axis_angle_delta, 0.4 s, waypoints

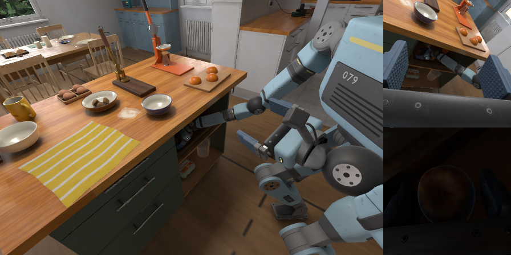R 728 -458 45, 75 19 -64, 30 -95 6, 80. L 494 110 640, 49 -87 -7, -79 -47 39, 94. Camera 661 405 894, -4 -76 -65, -99 10 -5

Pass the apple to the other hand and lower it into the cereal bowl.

right position: 0.2 0.1 -0.6; rotation: 0.25 0.67 -0.70 0.3
left position: 0.0 0.0 0.0
